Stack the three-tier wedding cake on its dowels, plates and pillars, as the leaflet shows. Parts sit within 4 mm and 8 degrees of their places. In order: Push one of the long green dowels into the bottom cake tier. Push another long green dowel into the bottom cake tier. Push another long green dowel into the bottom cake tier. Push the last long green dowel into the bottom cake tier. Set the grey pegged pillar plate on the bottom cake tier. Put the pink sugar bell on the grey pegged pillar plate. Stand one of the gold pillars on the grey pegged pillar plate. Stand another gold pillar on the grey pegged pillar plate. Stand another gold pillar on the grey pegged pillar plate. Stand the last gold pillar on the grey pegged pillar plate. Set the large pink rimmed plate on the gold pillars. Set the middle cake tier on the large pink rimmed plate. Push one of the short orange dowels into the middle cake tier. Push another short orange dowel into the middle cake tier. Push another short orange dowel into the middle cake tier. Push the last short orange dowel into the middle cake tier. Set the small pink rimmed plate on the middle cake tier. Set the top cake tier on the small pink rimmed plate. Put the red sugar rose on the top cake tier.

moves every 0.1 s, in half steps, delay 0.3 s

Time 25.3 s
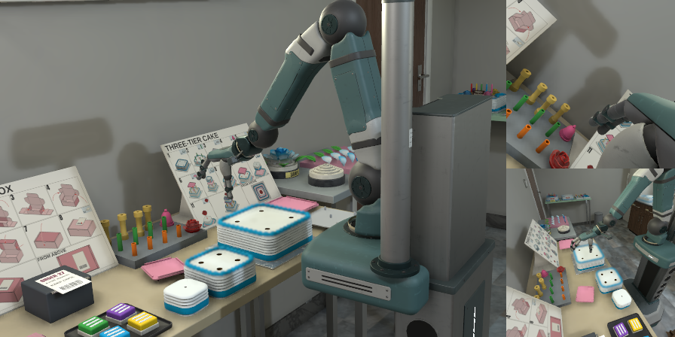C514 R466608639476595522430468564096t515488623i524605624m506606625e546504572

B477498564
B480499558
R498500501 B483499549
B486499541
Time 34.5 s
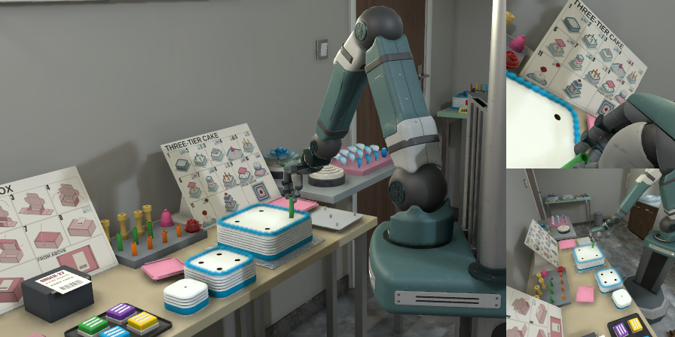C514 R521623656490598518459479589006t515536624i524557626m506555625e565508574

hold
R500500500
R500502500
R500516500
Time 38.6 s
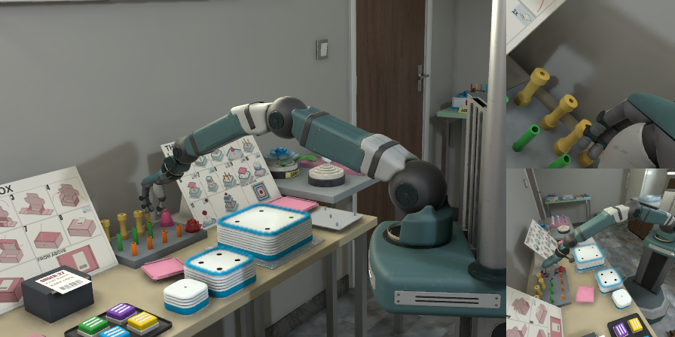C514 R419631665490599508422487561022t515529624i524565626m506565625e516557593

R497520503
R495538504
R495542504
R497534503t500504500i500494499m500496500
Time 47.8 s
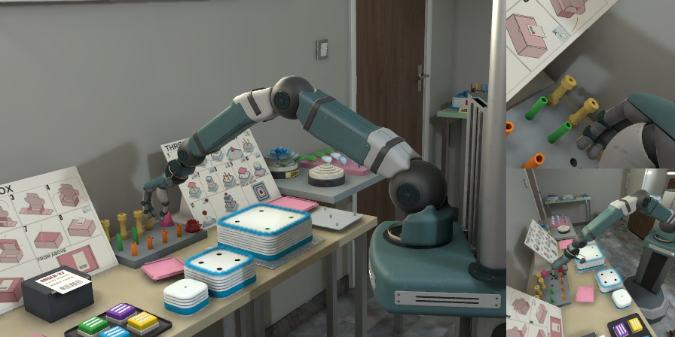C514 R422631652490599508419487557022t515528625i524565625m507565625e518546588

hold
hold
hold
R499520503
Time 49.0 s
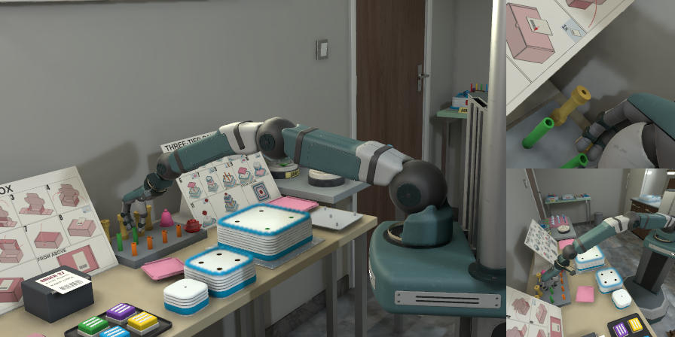C514 R408640655489599508418486555012t515534625i524561625m507561626e510568591

Rt500504498i500498499m500498499
Rt500507497i499498499m500498498
Ri499500499
R500496500
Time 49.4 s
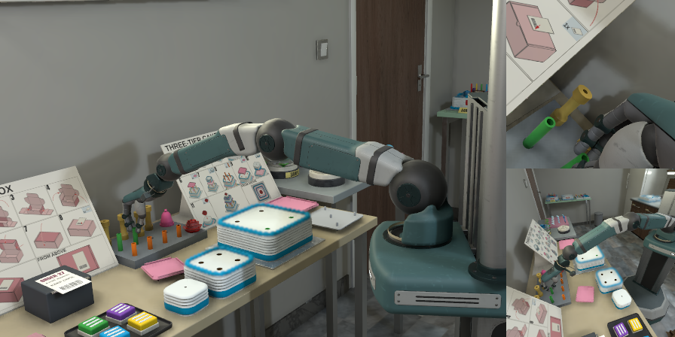C514 R408640655488599508418486555006t515535625i524557626m507556626e510568590

R502478499t500505499i499498499
R502456499
R500430500
R504416501
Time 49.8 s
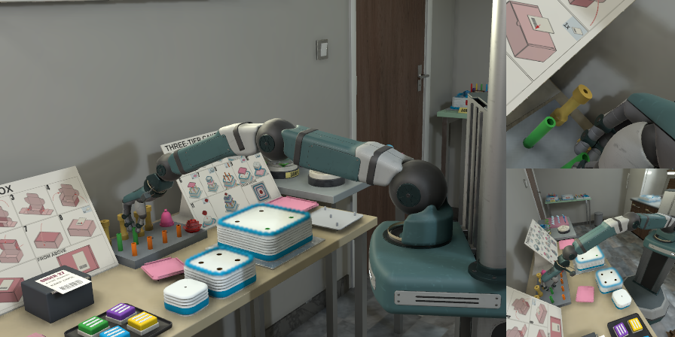C514 R408640655489599508418486555006t516537624i524558626m507557626e510566590

R527414506500502500500
R552426510501506502500
R578456514502508506500
R596484517504510505500
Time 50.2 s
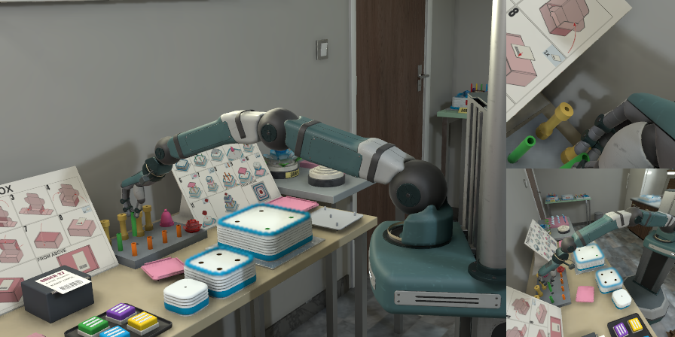C514 R409624655488599508418486555006t516536625i524558625m507557625e513556589

R603496519504512505500
R603500519504512505500
R605502518503512503500
R606502520503512503500
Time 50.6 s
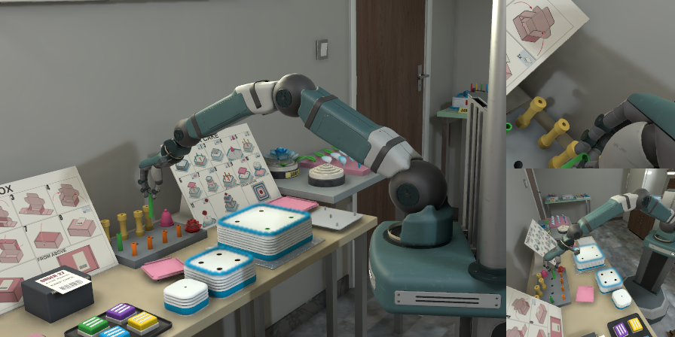C514 R424616658486598511422482560006t516536625i524558625m507557625e522540587

R604502520503514503500
R604502520505514503500
R604500520505514503500
R604500520505516503500
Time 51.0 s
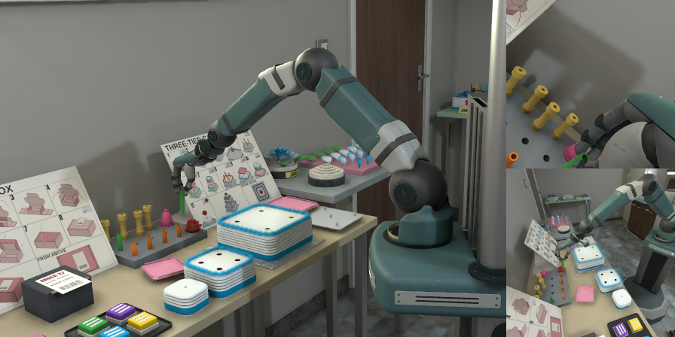C514 R446616662483597516429477566006t516536625i524558625m507557625e534527585

R604502520506516504500
R601502519506516504500
R590502517505514503500
R577506515504512501500
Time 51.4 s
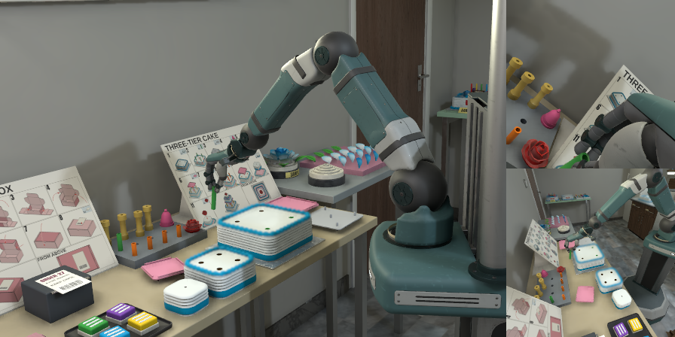C514 R469616666482596521437472573006t516536625i524558625m507557625e544519584

R568510513503512501500
R563512513503512501500
R554512511503510501500
R543512509503508501500
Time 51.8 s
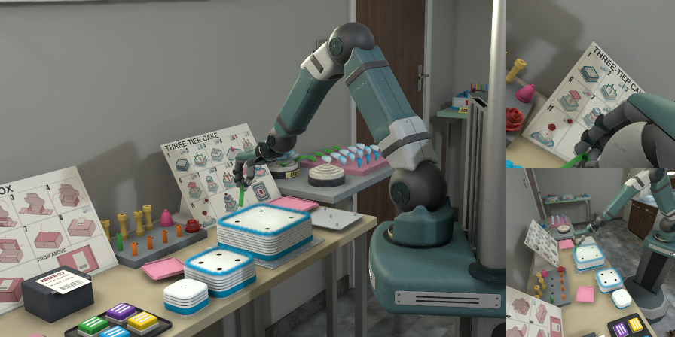C514 R488617669481594527446467578006t516536625i524558625m507557625e552515583

R525506504
R509502501
R503500501
hold
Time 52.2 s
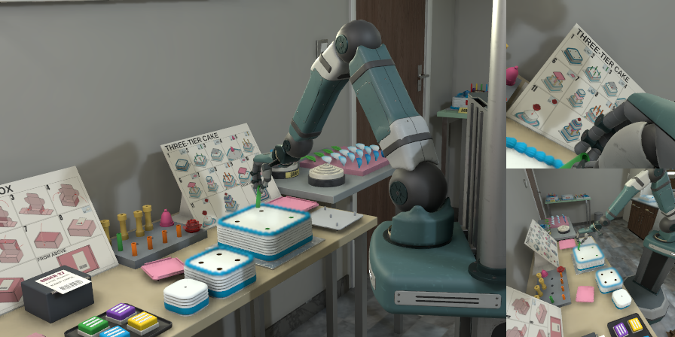C514 R500619672482593531453464581006t516536625i524558625m507557625e556514584

hold
Rt499505498
R500502500
R502508499
R502512499
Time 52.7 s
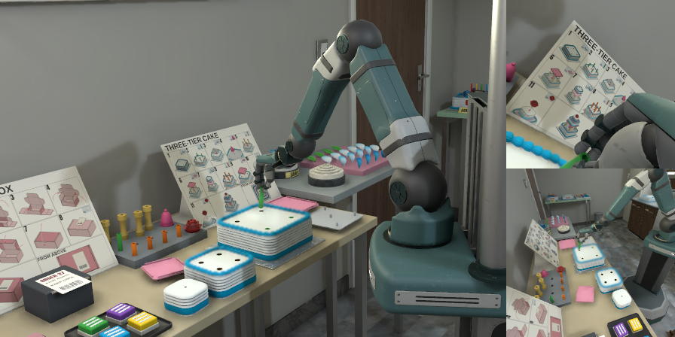C514 R501619672482593531453465581006t516536625i524558625m507557625e556514584

R500512500
R501508497
R503504495
R501502497494500496500
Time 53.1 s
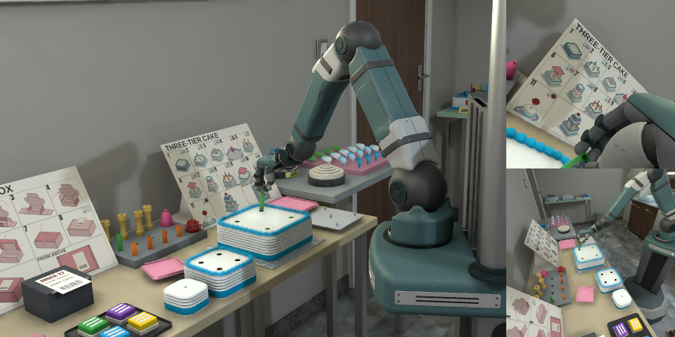C514 R501621672482594531453465581006t515536624i524557625m507557625e555515585

R496500508487500492500
R492500513482500489500
R492502515479500488500
R490504516482500489500
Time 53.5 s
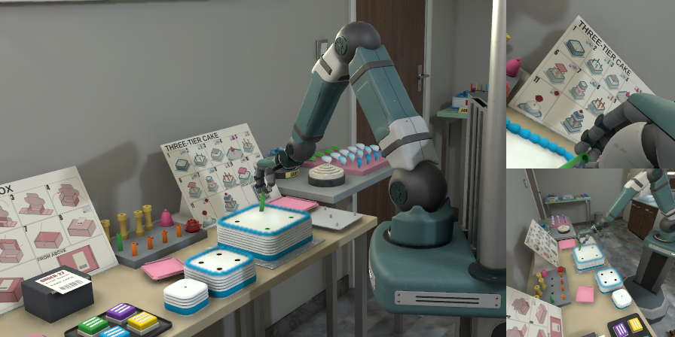C514 R501622671484595528452468582006t515536624i524557625m507557625e555515585

R490504516484500490500
R493504511489500493500
R497502503494500496500
hold
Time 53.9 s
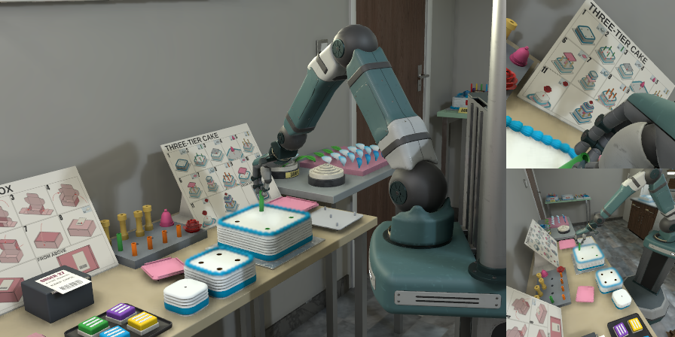C514 R499623675493599512450486586006t515536624i524557625m507557625e554518588

R500498500
hold
R500508500
R500524500
R500536500
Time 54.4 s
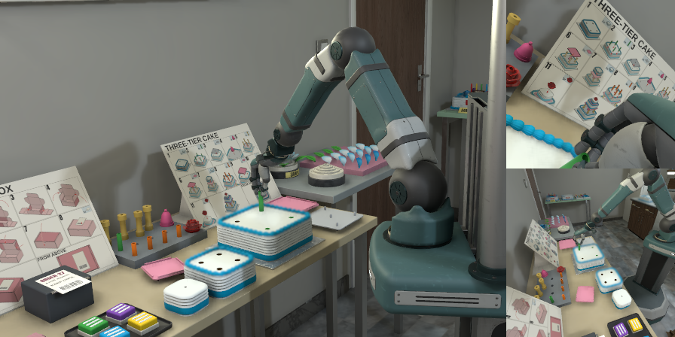C514 R499623675495599510450489586006t515536624i524557625m507557625e553518588

R500540500500500500500
R500534500
R500528500
R500520500t500502499i500499499m500499499
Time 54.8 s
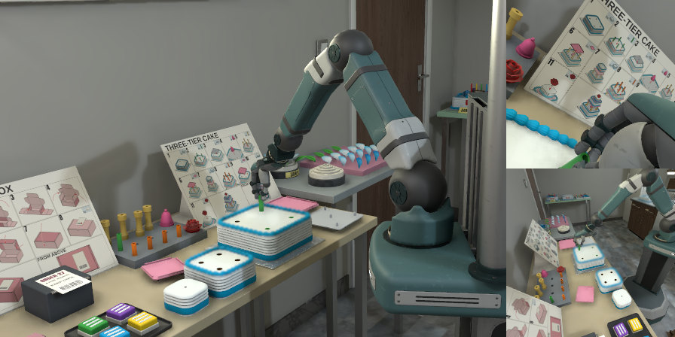C514 R499628675495599510450489586006t515536624i524557625m507557625e552520590

R500512500t500501500i500499500m500499500
Rt500498500i500502500m500502500
Rt500496500i500505500m500505500
Rt500493500i500508500m500509500
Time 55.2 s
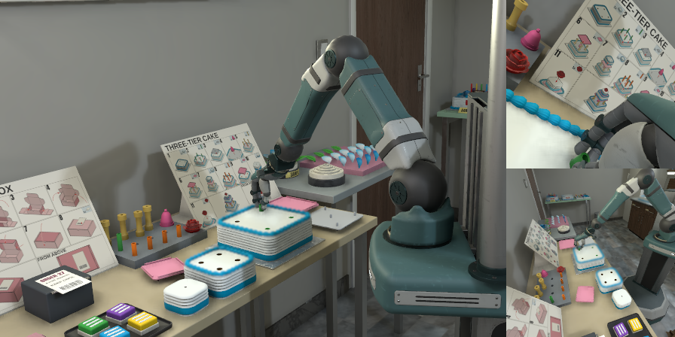C514 R499635675495599510450489586006t515536624i524557625m507557625e550523594

hold
Rt500496500i500503500m500504500
R497492499
R490470495500498500500
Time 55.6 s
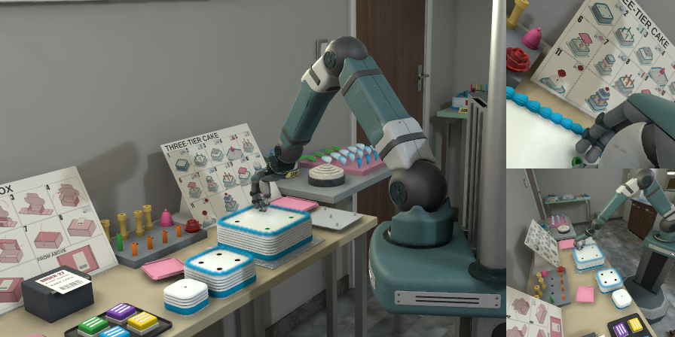C514 R499635675495599510450489586014t515532624i524562625m507561625e550523594

R469462489500494500500
R434478480500488500500
R406494470500482500500
R394502466500480500500
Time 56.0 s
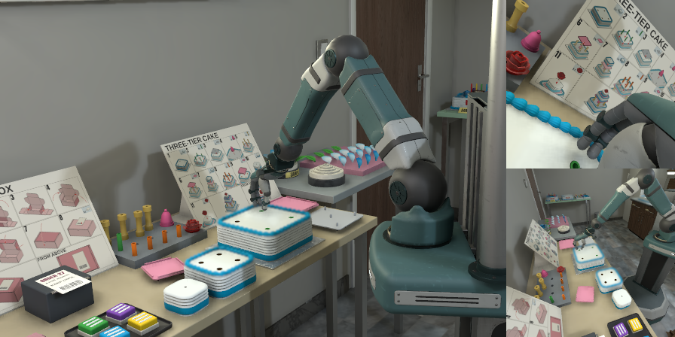C514 R498632675495599510449489585022t515529624i524565625m507565625e551522592

R393502464501482502500
R394502466501482502500
R391502464501482502500
R391502464501484502500
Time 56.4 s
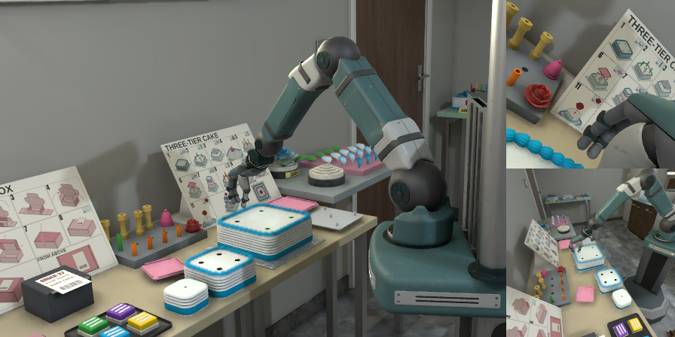C514 R477629668494599509438489578022t515529624i524565625m507565625e542525590

R393502464501484502500
R395502463501484502500
R393502464501484502500
R394502466501486502500
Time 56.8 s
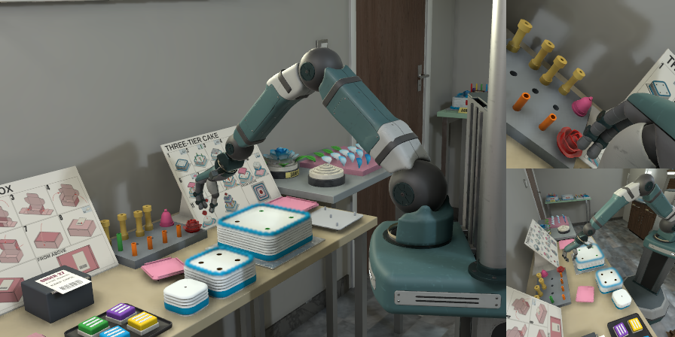C514 R457630662492599509430488570022t515529624i524565625m507565625e534529589

R394502466501486502500
R393502464501486502500
R395502463501486502500
R398502466501488502500
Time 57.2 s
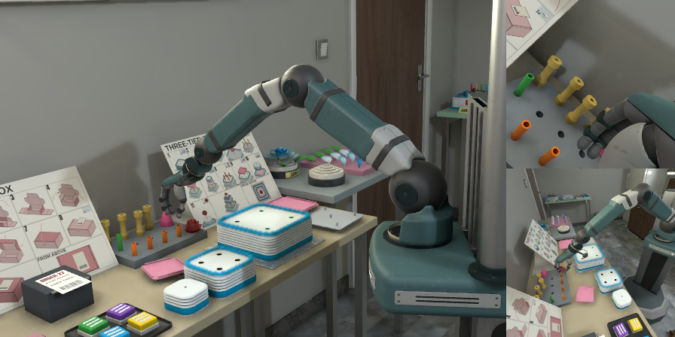C514 R433630655491599508422488561022t515529624i524565625m507565625e524538588

R408502469501490504500
R431502476501492504500
R454498483
R479498494501498502500
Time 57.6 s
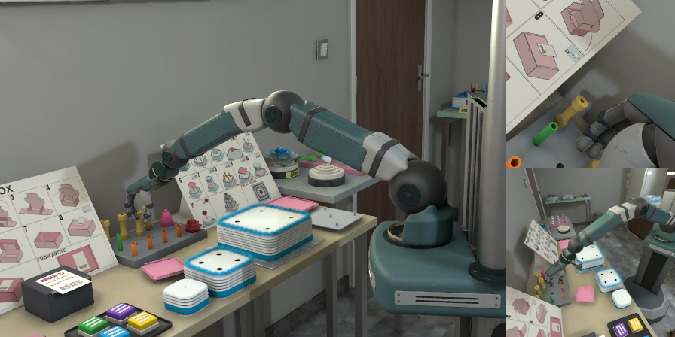C514 R411631647490599507416487553022t515529624i524565625m507565625e513553586

hold
hold
R497518499
R496536499
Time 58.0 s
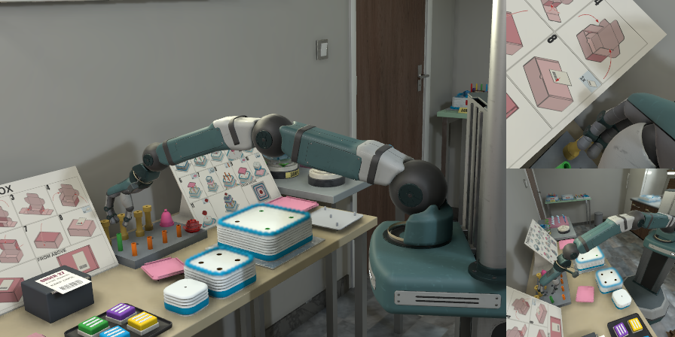C514 R400631644488599507414486550022t515529624i524565625m507565625e508564585

R494542502
R495532504t500505500i500495500m500495500
R498522501
R500510500i500495500m500495500
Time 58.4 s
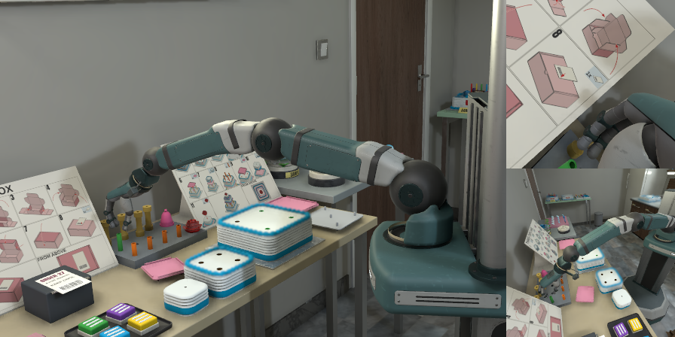C514 R399636644488599507414486550022t515529624i524565625m507565625e507569586

Rt500504500i500495500m500495500
Rt500504500i500495500m500495500
R500500500i500495500m500495500
Rt500499500i500494500m499499500
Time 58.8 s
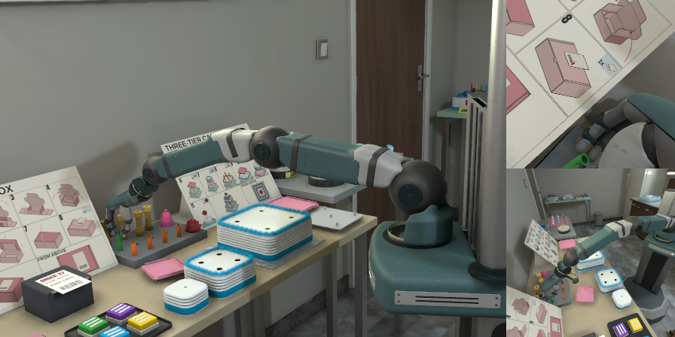C514 R399640644488599507414486550013t515533624i524560625m507561625e506571586

Rt500502499i499499499m499498499
Rt500506498i499498499m499497498
R500498500i499500499m500498499
R500478500t500505499
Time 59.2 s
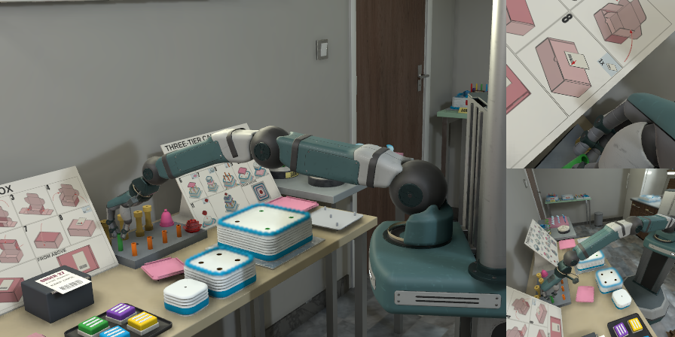C514 R399640644488599507414486550007t515534625i524555626m506557626e506571586

R500454500
R500430500i500498499
R504414501
R528416503500502500500
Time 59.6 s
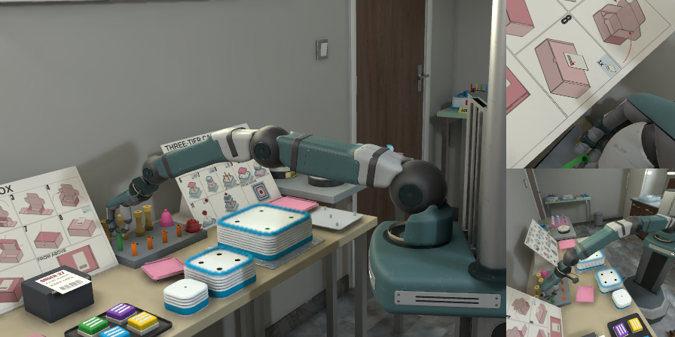C514 R399638644488599507414486550006t515536624i524556625m506557625e506570586

R558428504501504502500
R584456506502508506500
R600484509504510507500
R606500507504510505500m500498499
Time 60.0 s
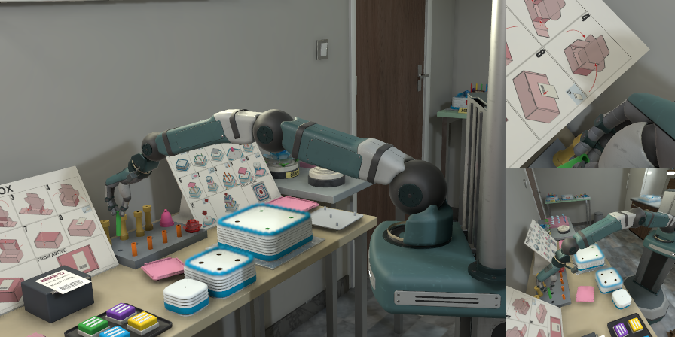C514 R403620644487599508415485550006t515536624i524556625m506557625e512551584

R608502508504510505500t500505499
R608502508504510505500m500497499
R608504508503510503500
R608504508503512503500
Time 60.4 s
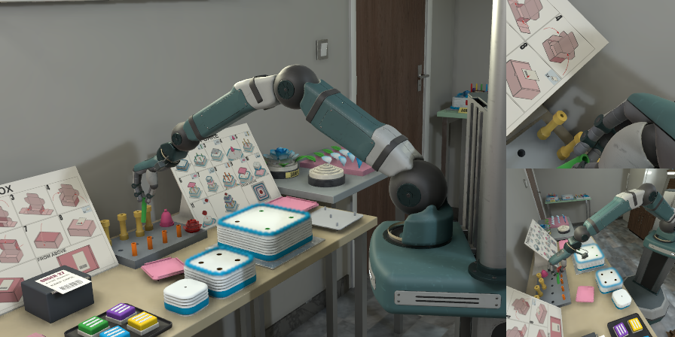C514 R421616646483598511419479555006t515536624i524556625m506557625e523534582

R609502510504512505500
R607502511506514504500
R604504510506514504500
R593506507503512503500
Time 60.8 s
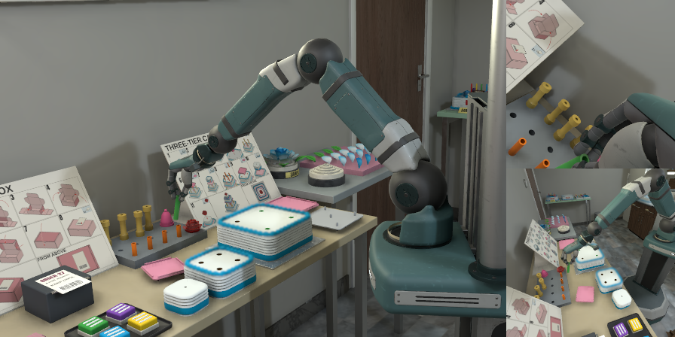C514 R445616647479596516425474561006t515536624i524556625m506556625e536522579

R580506507503512503500
R570510508503510503500
R564512508503510501500
R555512507503508501500
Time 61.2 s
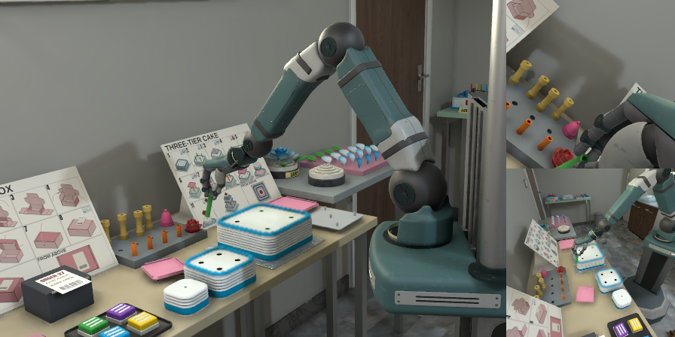C514 R467616649477595522433468567006t515536624i524556625m506556625e546515576

R544512504503506501500
R527508504
R509502503
R501500502500500500500
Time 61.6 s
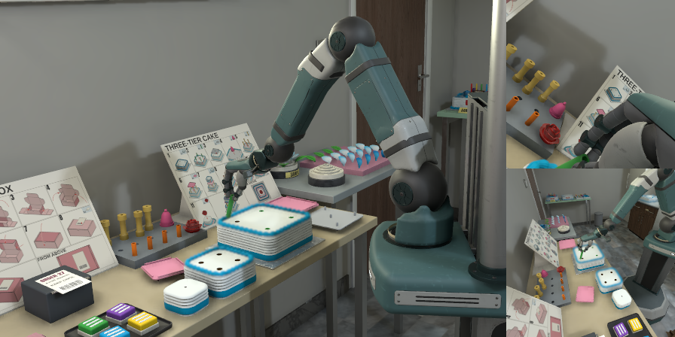C514 R480618650477594526439465571006t515536624i524556625m506556625e551512576

hold
hold
R501502502497500497500
R501504504494500496500
R501506504494500494500
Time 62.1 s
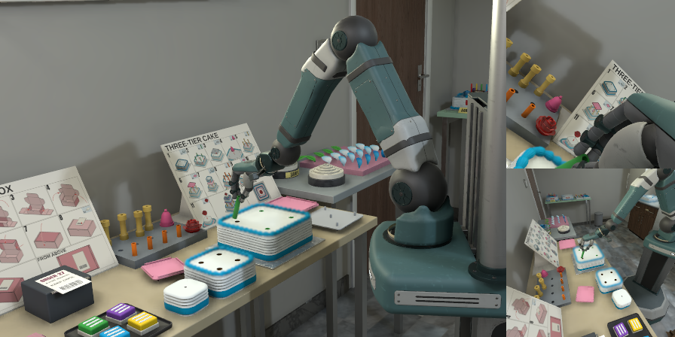C514 R484619651477593527440464571006t515536624i524556625m506556625e552512576

R501506504494500496500
R501506504497500497500
R503508501
R503506497
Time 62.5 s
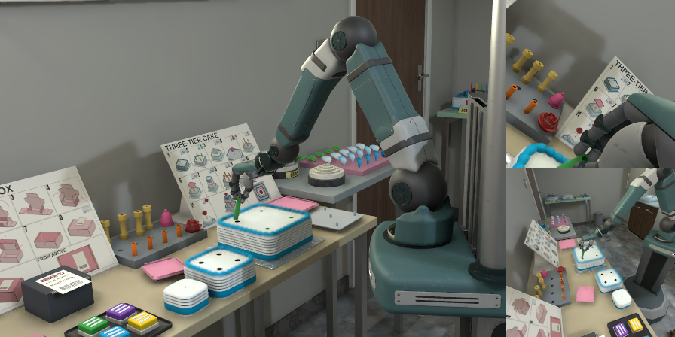C514 R484620651480595524439469573006t515536624i524556625m506556625e552512577

R505504496497500499500
R498502501493498492500
R488500508489496485500
R485502511487494481500
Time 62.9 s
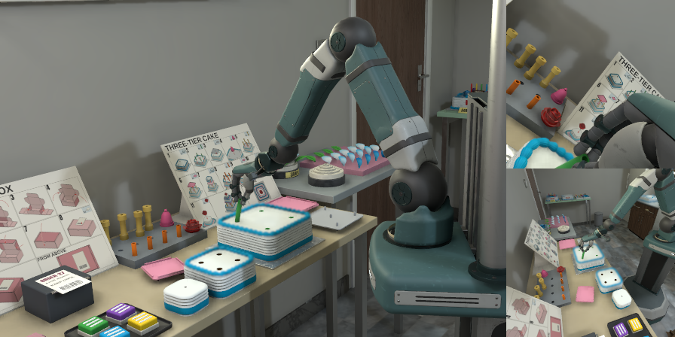C514 R485622651481596523438471573006t515536624i524556625m506556625e551513577

R487504511487492481500
R487504511488494483500
R486504509489494485500
R491504505
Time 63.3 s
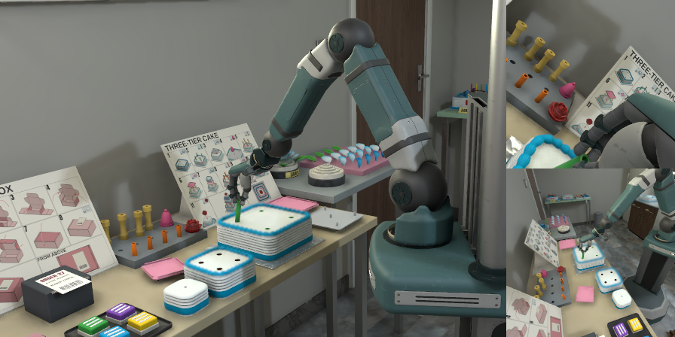C514 R483622652490598516434482573006t515536624i524556625m506556625e550514578

hold
Rt499505498m500498499
hold
R500502500
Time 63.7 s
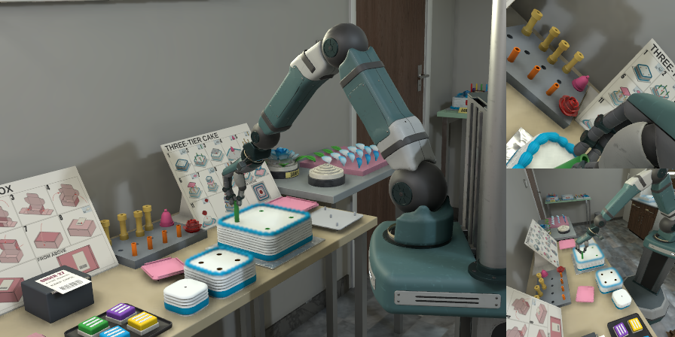C514 R481623654500600508430495571006t515536624i524556625m506556625e548516580

R500516500
R500532500
R500540500
R500538500
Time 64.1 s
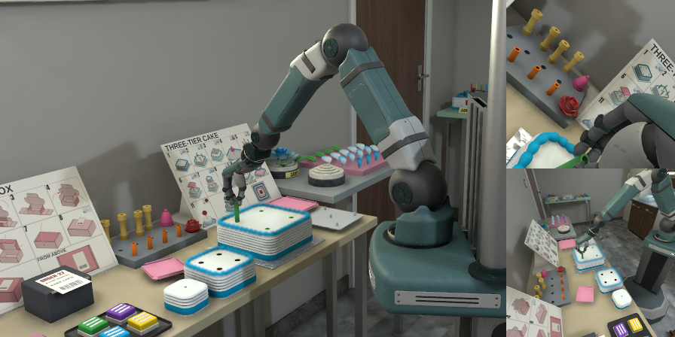C514 R481624654500600508430494571005t515536624i524556625m507557626e547516581

R500530500
R500524500t500504499
R500514500t500501500i500499500m500499500
R500506500t500499500i500501500m500501500
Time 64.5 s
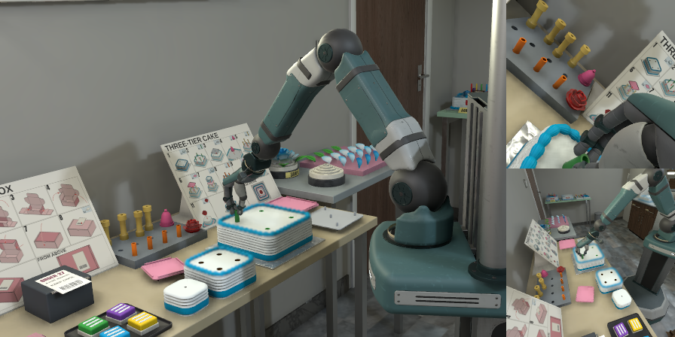C514 R481631654500600508430494571005t515536624i524556625m507557625e545519584

Rt500497500i500504500m500504500
Rt500495500i500506500m500506500
Rt500493500i500509500m500508500
Rt500496500i500506500m500505500
